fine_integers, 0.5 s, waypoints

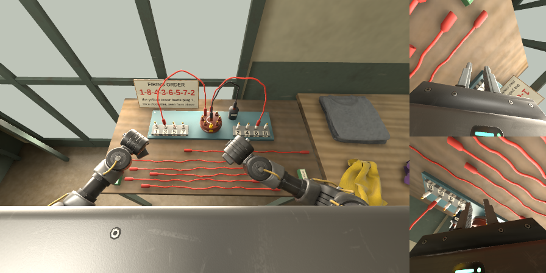R 439 -134 127, 40 -11 -91, -59 72 -35, 27. L 482 310 83, 35 28 -89, 76 47 45, 27. Base. Head 0 60. Camera 116 0 818, 50 0 -87, 0 -100 0
43898,-13374,12689,-9902,25893,-3624,2669,48229,30988,8346,13973,25353,6342,2669,0,0,0,-10,10476

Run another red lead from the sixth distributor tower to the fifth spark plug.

43348,-17061,7799,-18292,25196,-4560,2669,46187,36230,6463,19956,25249,6786,2669,3,0,3,-5,10474
